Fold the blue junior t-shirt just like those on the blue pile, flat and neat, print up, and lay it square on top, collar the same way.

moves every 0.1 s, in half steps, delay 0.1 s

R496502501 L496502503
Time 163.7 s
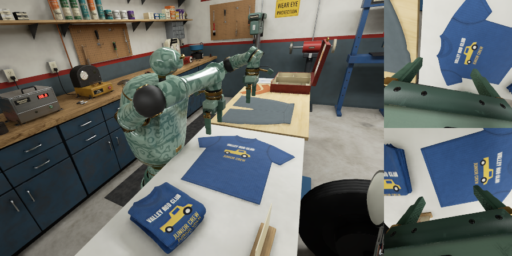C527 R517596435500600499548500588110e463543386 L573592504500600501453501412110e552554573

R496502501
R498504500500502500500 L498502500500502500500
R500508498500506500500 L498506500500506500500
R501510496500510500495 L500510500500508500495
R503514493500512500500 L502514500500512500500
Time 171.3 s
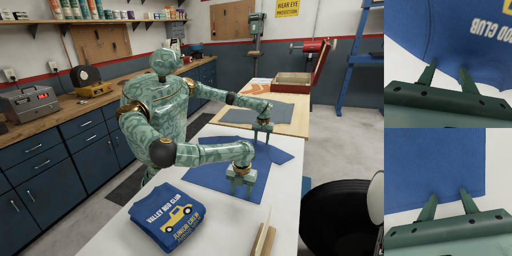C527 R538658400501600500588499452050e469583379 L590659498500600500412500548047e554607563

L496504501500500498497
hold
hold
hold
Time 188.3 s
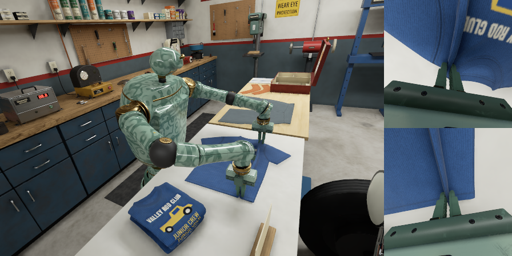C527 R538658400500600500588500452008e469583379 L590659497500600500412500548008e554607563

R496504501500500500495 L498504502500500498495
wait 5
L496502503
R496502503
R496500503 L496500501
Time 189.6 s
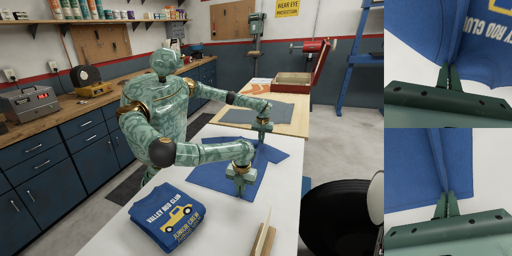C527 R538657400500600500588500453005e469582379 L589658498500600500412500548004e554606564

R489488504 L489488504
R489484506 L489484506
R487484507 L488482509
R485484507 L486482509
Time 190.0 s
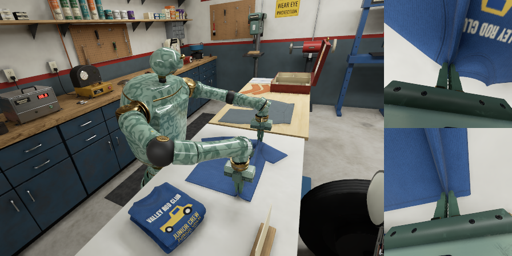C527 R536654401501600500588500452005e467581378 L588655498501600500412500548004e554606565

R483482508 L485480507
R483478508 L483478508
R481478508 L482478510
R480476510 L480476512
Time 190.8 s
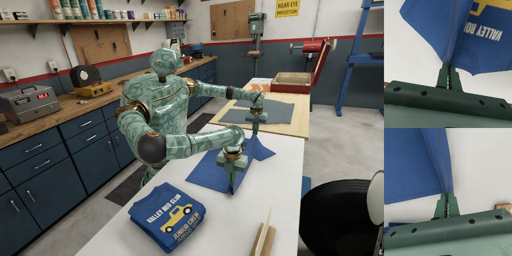C527 R529643404501600500588499452005e462575375 L581645502500600500412500548004e554600571

R476474513 L476472513
R474472513 L476472513
R474472513 L476472513
R474472513 L474472513
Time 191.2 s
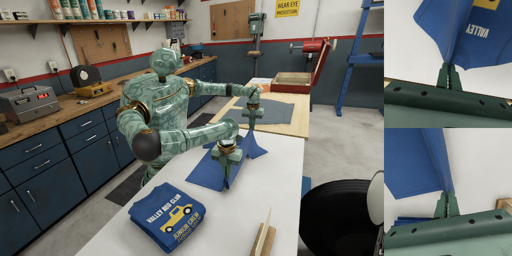C527 R525637407501600500588499452005e459572374 L576639505500600500412500548004e554596575

R474472513 L474470513
R474472513498500502500 L474472513
R474472513 L475472515
R474474513 L474472513
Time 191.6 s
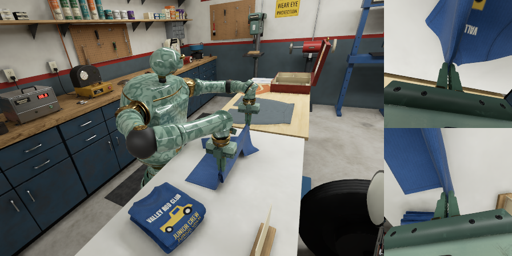C527 R520631410500600500588500452005e456568373 L571632508500600500412500548004e554591579

R476474513 L476474513
R476476513 L476474513
R476476513 L476474513
R476476511 L478476513
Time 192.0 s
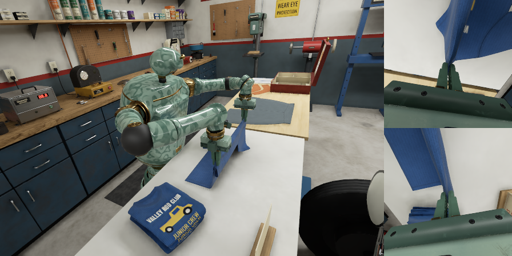C527 R515625412500600499588500452005e454565372 L567626510500600500412500548004e553587582

R476478511 L478476511
R480480510 L480478510
R482480510 L482480510
R482482510 L482482510
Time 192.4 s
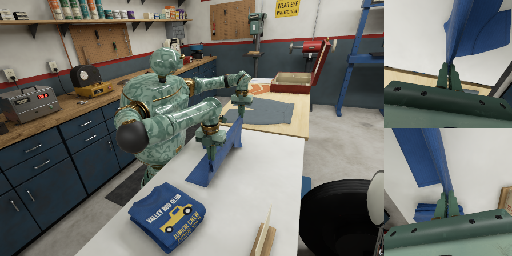C527 R511620414500600500588500452005e451563372 L563621512500600500412500548004e552583584

R482484510 L484484510
R484484510 L484484510
R485486507 L486486509
R487488507 L487488507
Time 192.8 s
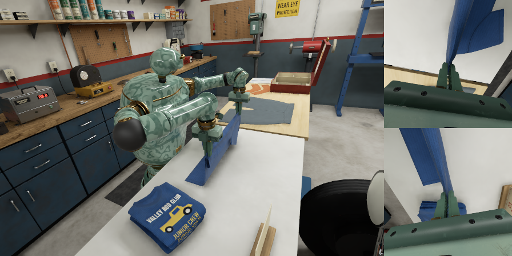C527 R508616416500600500588500452005e449561372 L559617514500600500412500548004e551580586

R489490506 L489488504
R491492506 L491492504
R493496506 L493494504
R493498504 L495496503
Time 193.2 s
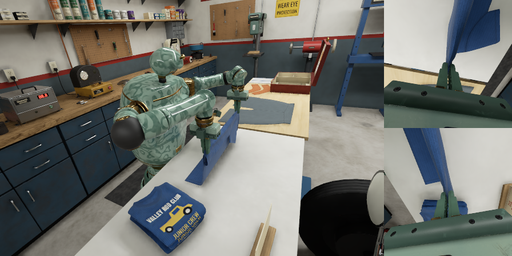C527 R506614417500600500588500452005e448560372 L558615515500600500412500548004e551578587

R495498503 L495498503
hold
hold
hold
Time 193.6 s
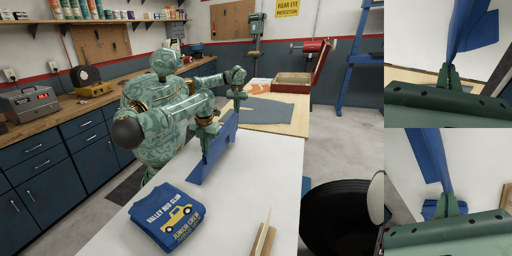C527 R506614417500600500588500452005e448559372 L557615515500600500412500548004e550578587

hold
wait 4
R498506500 L498504500
R500510500 L500508500502500500500
R500512500502500502500 L502512500502500502500
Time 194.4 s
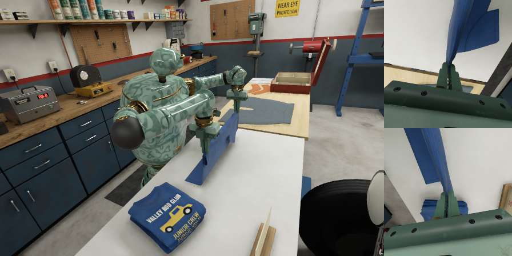C527 R506614417500600500588500452005e448560372 L557615515500600500412500548004e550578587

R502514500 L502512498
R502514500500500502500 L504512497500500502500
R504514499500500502500 L504514497500500502500
R505516497503500504500 L505516497500500502500
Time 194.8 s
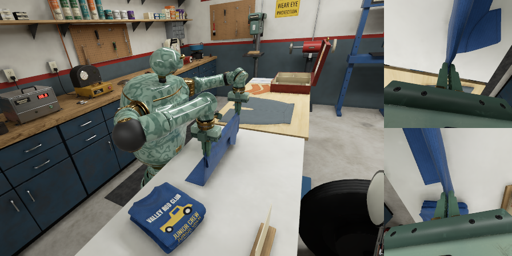C527 R507617417498600501588502453005e449561371 L559618515498600501412498548004e551579586

R505516497503500504500 L505514497501500504500
R507516496501500504500 L507512496503500504500
R509514494501500504500 L509514496503500504500
R511514494503500505500 L513514493503500505500
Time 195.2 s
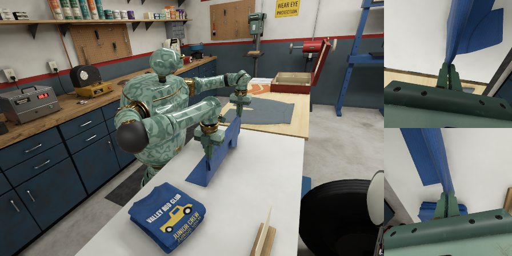C527 R509620415495600502588505453005e451563372 L561621514495600503412494548004e552581585

R513514493503502505500 L512514491503500505500
R513516493503500505500 L513514493503500505500
R513516493503500505500 L513514493503500505500
R513514493504500507500 L515514493503500505500
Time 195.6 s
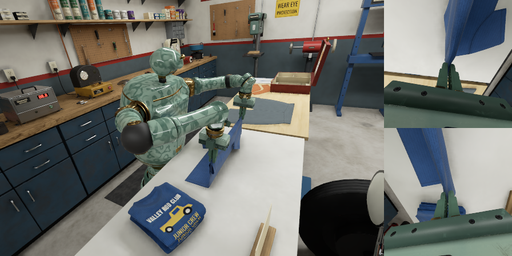C527 R512623414491599505588511453005e454564373 L564624512490599506413489547004e553583581

R513516493504500507500 L515516493503500505500e513522463
R513518493503500505500 L515516493503500505500
R513516493503500505500 L515516493504500507500
R513516493504500507500 L512516491504500507500
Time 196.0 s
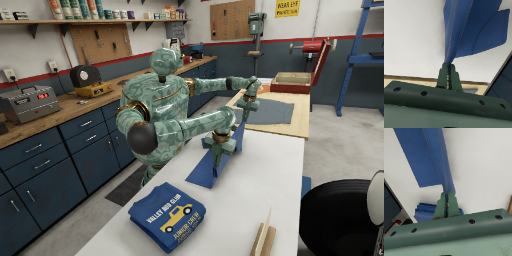C527 R516627412485599508587516453005e457566374 L568628510485599508413483547004e555585577

R515518493504500507500 L512516491503500505500
R515518493504500507500 L515516493503500505500
R513516493503500505500 L515516493503500505500
R511516494503500505500 L513516493503500505500
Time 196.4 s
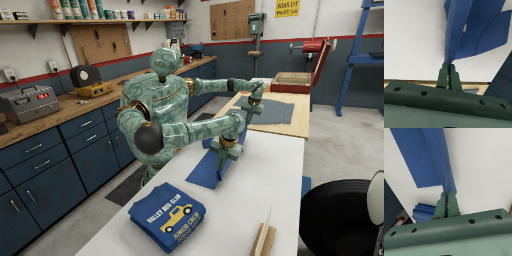C527 R520630410480597510586523454005e461567376 L571631508480597511414477546004e556586573

R511516494503502505500 L511516494503500505500
R511516496503500505500 L511516494503500505500
R511516494503500505500 L513514493503500505500
R511516494503500505500 L511514494
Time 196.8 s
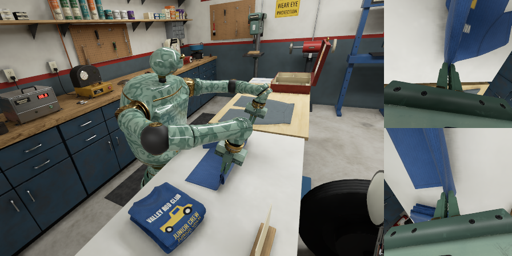C527 R523634408476596513585528454005e465569378 L575635506475596514416472546004e557588568

R509516496503500505500 L509514494501500504500
R507514496 L509514494503500504500
R507514496501500504500 L509512496503500504500
R507514494503500504500 L509512496501500504500
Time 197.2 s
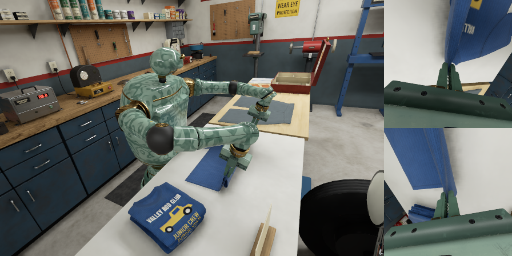C527 R526637406472595515584531455005e469571380 L577638505472595516417468545004e558589564

R505512497503500504500 L507512496501500504500
R504512497 L505510497
R504510497501500504500 L505510497502500502500
R504510497 L505508497
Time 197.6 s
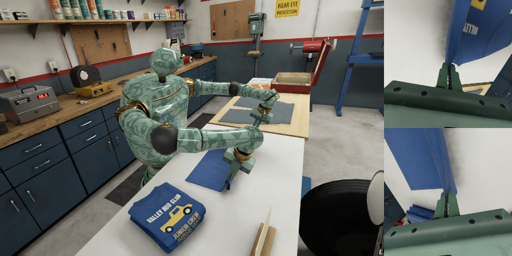C527 R528639405470594516583534455005e471572381 L579640503470594516418466545004e558590561

R504510499500500502500 L504508497500500502500
hold
L498500500
hold
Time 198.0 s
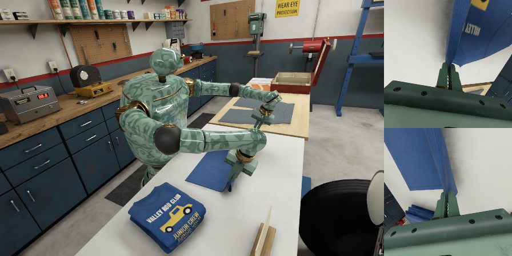C527 R529641405469593517582535455005e474573383 L581642503468593517418464545004e559591558

hold
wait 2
R498504500500500502500 L500504500
R502508498 L504506499502500502500
R504510497502500502500 L505508497
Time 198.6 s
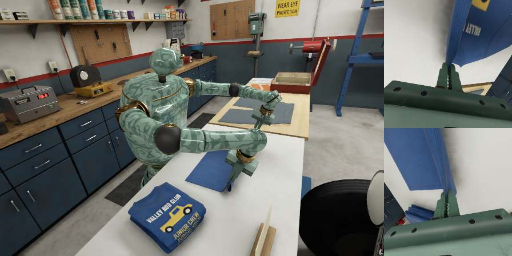C527 R529641404468593517582536455005e474573383 L581642502468593517418464545004e559591558

R504510497 L505508497
R504510497500500502500 L505510497
R505512497 L509510496500500500500
R507514496 L511512496
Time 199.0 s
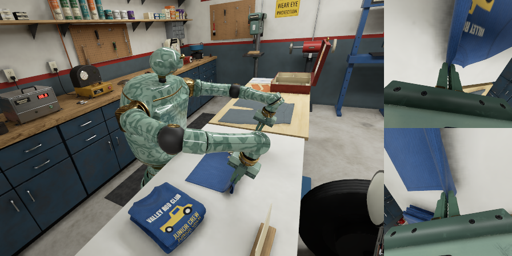C527 R532643403467593518582537456005e476574385 L583644501468593518418463544004e559592555

R505514495 L509512494
R505514495 L509512494
R507516494 L511512494
R507518496 L511514494
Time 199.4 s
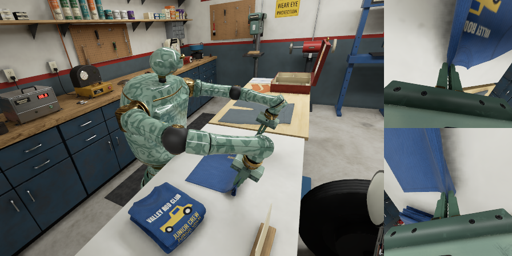C527 R534646402467593518582537456005e479576387 L586647500467593518419462544004e559594551

R507518496 L511516496
R507516494 L509514494
R507516494 L509514494
R505518495 L509514494
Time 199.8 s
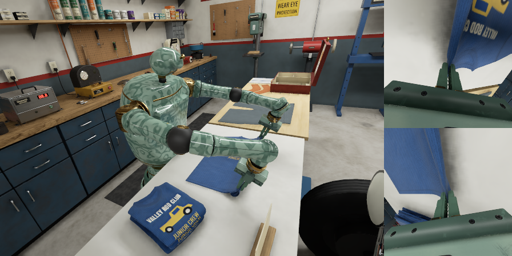C527 R538649400467593518582537456005e482579390 L590650498467593518419462544004e558596546

R505516495 L509514496
R504514497 L507512496
R502514498 L505512497497498496500
R500514498 L504510497
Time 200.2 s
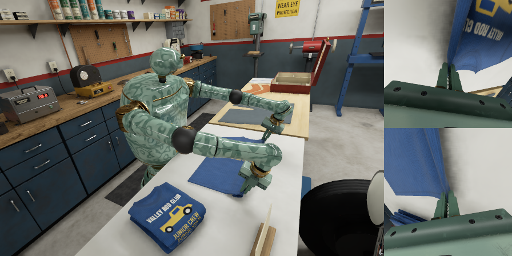C527 R541653398467593518582537456005e485581395 L593654496467593518419462544004e557597541

R500512498498500498500 L504508497
R498510498 L504506497500500498500
R494510499500500498500 L502506498499500496500
R492508502500500498500 L498504500
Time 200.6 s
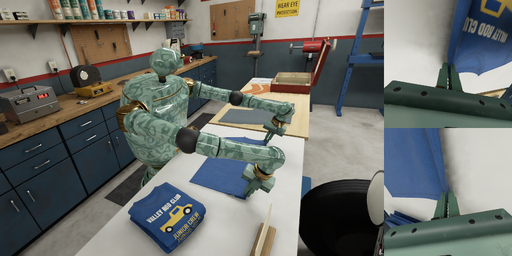C527 R543655397468593517582536456005e488584399 L595656495468593517418464544004e557598537

R490506502498500498500 L496502503497500496500
R489502504 L492500502
R485500505
L489498504500500500500
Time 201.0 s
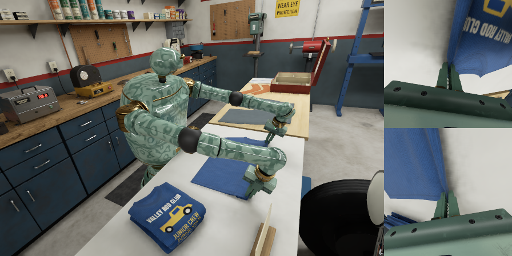C527 R545656396469594516582535455005e490585401 L597657494470594516417466545004e556598536

hold
hold
R485498505500500498510 L491496504500500498510
R486498503500500498518 L493494504500500498518
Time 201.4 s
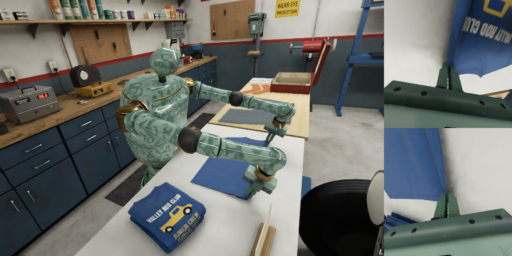C527 R545656396469594516582535455006e490585401 L597657494470594516417466545004e556598535

R486498503 L494494501498500498500
R487498505498500498508 L494494501497500496508
R487496505497500496500 L495494503
R487494505497500496508 L493492504497500496508
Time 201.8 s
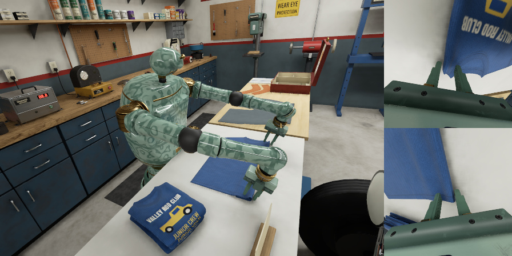C527 R546656395470594515583533455031e490585401 L598657494471595516417467545030e556598535

R490496502497500496500 L494492501497500495500
R492496502497500495508 L496494501497498495508
R492496502497500495500 L498492500497500495500
R492494500497500495504 L498490500497500495504
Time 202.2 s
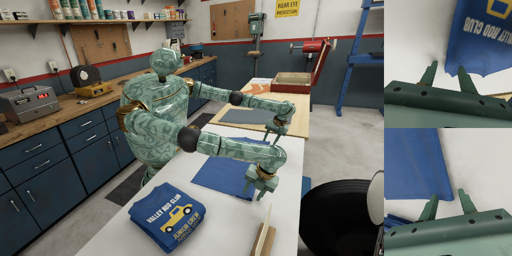C527 R547654395474596514584530455047e489584400 L599656493474596514416471545046e556598536

R492494502496500493500 L496490501496500493500
R491492504496500493500 L495490503496500493500
R488488502497500495500 L493488504497500495500
R489484504497500495500 L492484502497500495500
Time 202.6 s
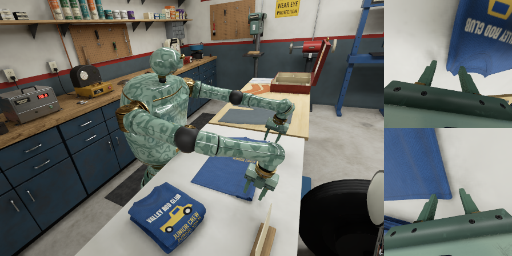C527 R548653394478597511586524454051e487582397 L600654492479597512415476546050e557597538

R489482504497502495500 L493478504497498495500
R491478504 L493474504497498495500
R492474502499500496500 L493472504497500495500
R491474504497500495500 L493472504497500495500
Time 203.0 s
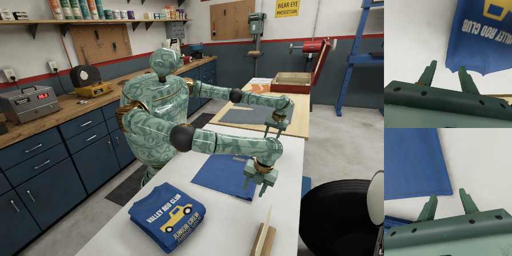C527 R548648394482598510586521453051e485579394 L600649492483598510414480546050e558596542

R489476504497500495500 L493472504497500495500
R491480504497500495500 L493476504497500496500
R493488504 L495486503498500498500
hold
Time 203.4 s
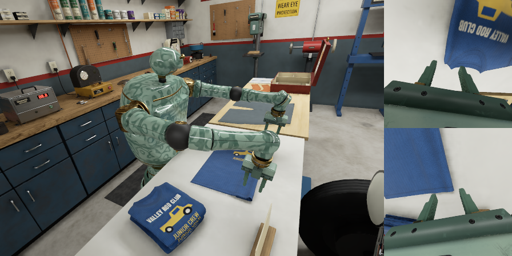C527 R548643394486599507587516453051e481575390 L600644492486599508413484547050e558594546

R493502504
hold
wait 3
R494502501
hold
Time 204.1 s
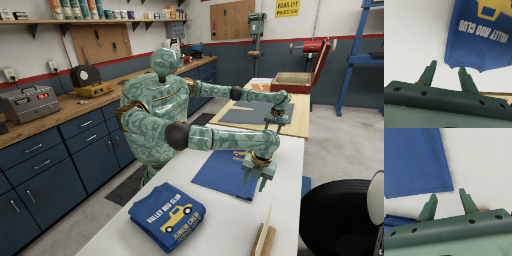C527 R548643394486599507587516453051e481574390 L600644493486599508413484547050e559594546

hold
hold
R485492507499500496500 L487490505497500496500
R476484511497500495500 L478484511496500493500
R465482517496500493500 L465480519496500493500
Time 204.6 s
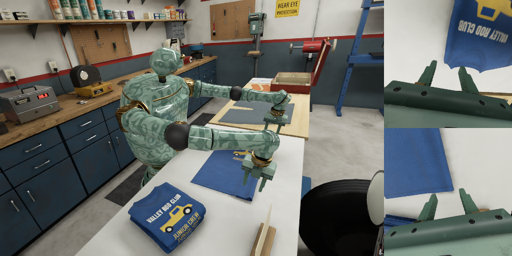C527 R548643395487599507587515453051e480574389 L599644493487599507413485547050e559594548

R456482523496500493500 L456480523496500493500
R446484527497500495500 L448484527497500495500e495510536
R441488529497500495500 L443486530497500495500e494510538
R443490528497500495500 L443490530497500495500e493508534
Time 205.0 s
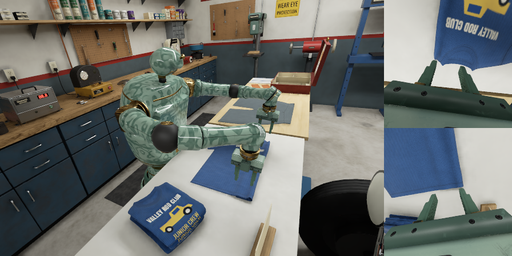C527 R539638399492600504588509453051e471570381 L591640497492600504412491548050e558594560

R447494529497500496500 L447494529497500496500
R452500526 L450498527498500498500
R452506524500500498500 L452504526500500498500
R450510525499500496500 L452510526500500498500
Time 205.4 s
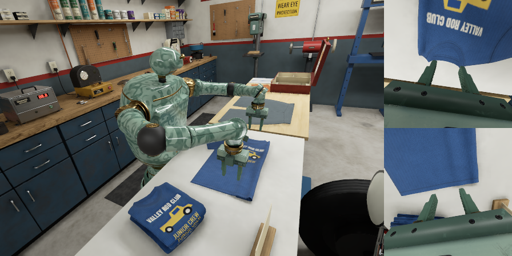C527 R528637405496600502588505453051e462569376 L580638503496600502412496548050e555594572

R448512527 L450512527500500498500
R449516529498500498500 L448514527498500498500
R450518527 L451518529
R452518524 L452518526500500498500
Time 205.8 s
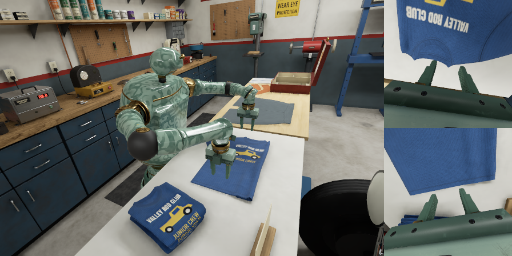C527 R518639411499600501588502453051e456570373 L569640509498600501412498548050e552594580

R454518524500500498500 L454516524
R459516521 L461516520
R467514519 L469514517500500500500
R476510513 L476510513
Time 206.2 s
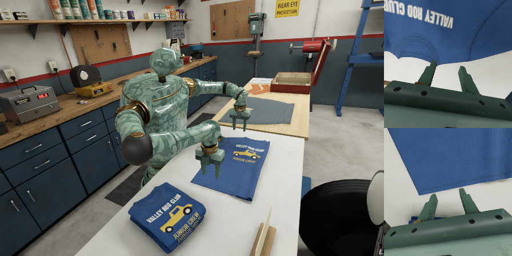C527 R508643415500600500588500452051e452573371 L560644514500600501412499548050e549595587

R484508510 L484506510
hold
L496502503
hold
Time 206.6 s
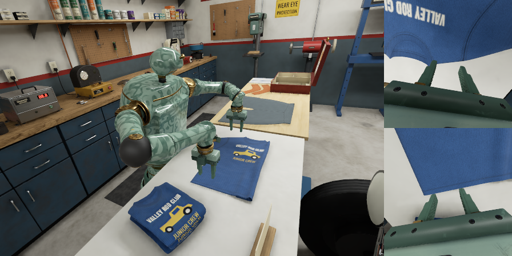C527 R505644417500600500588500452051e451574370 L557645516500600501412499548050e547595589

R496500501
hold
R498504500 L498502500
R498506502 L498506500
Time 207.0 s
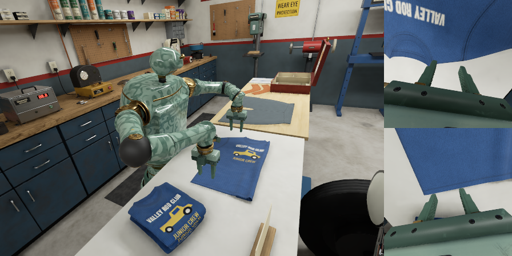C527 R505644417500600500588500453051e451573370 L557645516500600501412499548050e547595589

R498510502 L498510500
R496514503 L498514500
R496518503 L498516500
R498520502 L500520500498500498500
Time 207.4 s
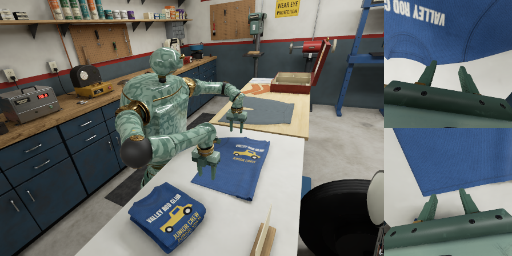C527 R505647417500600500588500452051e451575370 L557648516499600501412499548050e547596589

R498522500 L500522500
R498526500 L500524500
R498526502 L498524498
R498524502 L498524498
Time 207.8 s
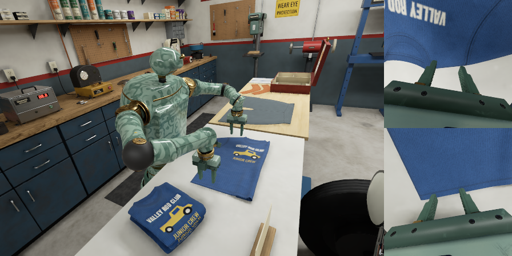C527 R505652417499600500588501453051e452577370 L557653515500600500412500548050e546599589

R498524502 L498524500
R498522502 L500522500
R498518502 L500518500
R498514500 L498514500
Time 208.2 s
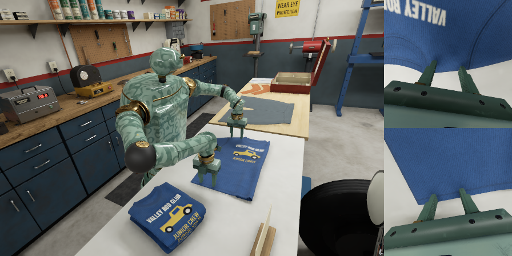C527 R506657418500600500588501452051e453580371 L558657515500600500412500548050e546601589

R496510501 L498510500
R496508503 L498506500
hold
hold
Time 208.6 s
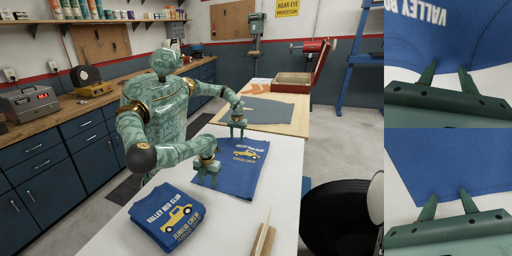C527 R506658418500600500588500453051e453581371 L558659515500600500412500548050e546602589

hold
R498504500500500500497 L500504500500500500497
R500506500500500500493 L500504500500500500493
R502506500 L502504500
R502506500500500500496 L502506498500498500497
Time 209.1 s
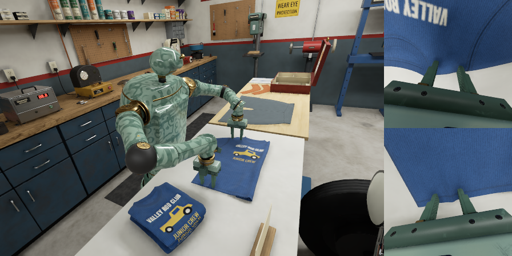C527 R506658417500600500588500453044e454581371 L558659515500600500412500548043e546602589

R502506498 L504504497
R502506498500500500497 L502504500502500500496
L502504500
R502506500500500500496 L502504500500500500496
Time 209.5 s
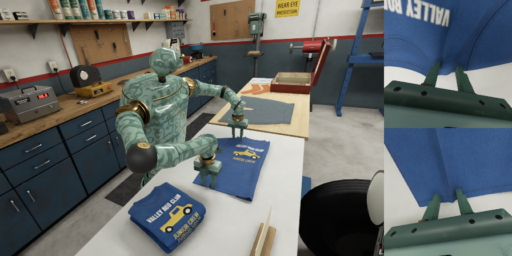C527 R507658417500600500588500453037e454581371 L558659514500600500412500547036e546603588

R502506498 L504504499
R502506498500500500497 L504504499500500500497
R502506498 L504504497
R502506500500502500496 L502504498500500500497
